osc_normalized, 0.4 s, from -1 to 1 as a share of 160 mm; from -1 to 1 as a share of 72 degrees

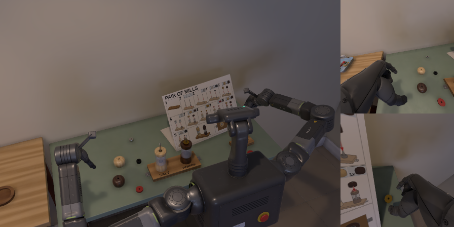R 612 -428 62, 22 32 -92, 82 -57 0, 35, tips 15 12 125, 15 81 125, 6 44 74, -10 40 66, -22 39 59. L 374 474 254, 11 -38 -92, -96 -29 1, 48, tips 15 -4 124, 15 -89 125, 7 -44 74, -10 -40 66, -22 -39 60. Base. Camera -531 452 1164, 73 -27 -63, -36 -93 -2

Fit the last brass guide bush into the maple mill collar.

[0.009, 0.017, -0.042, 0.000, 0.000, 0.000, 0.31, 0.000, 0.012, 0.000, 0.000, -0.022, 0.001, 0.000, 0.000, 0.000, 0.000, 0.000, 0.000, 0.000, 0.000, 0.000, 0.000, 0.000, 0.000, 0.000, 0.000, 0.000, 0.02, 0.000, 0.000, 0.000, 0.000, 0.000, 0.000, 0.000, 0.000, 0.000, 0.000, 0.000, 0.000, 0.000, 0.000, 0.000, 0.000, 0.000, 0.000]
